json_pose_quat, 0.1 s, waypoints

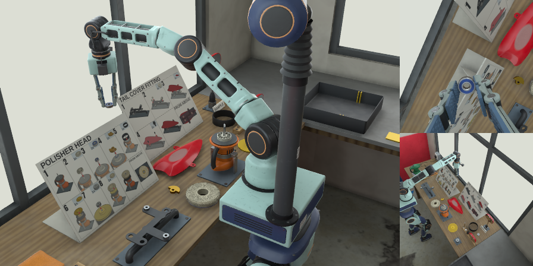R 696 -44 336, 3 -6 -100, -75 -66 2, 28. Base. Camera -416 1060 1093, 47 -72 -51, -84 -54 -1
{"arm": {"position": [0.696, -0.044, 0.336], "rotation": [0.021, 0.911, -0.412, 0.024], "gripper": 0.028}, "base": [0.000, 0.000, 0.000]}

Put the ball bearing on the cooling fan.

{"arm": {"position": [0.695, -0.044, 0.336], "rotation": [0.018, 0.912, -0.408, 0.026], "gripper": 0.019}, "base": [-0.078, -0.014, -0.001]}
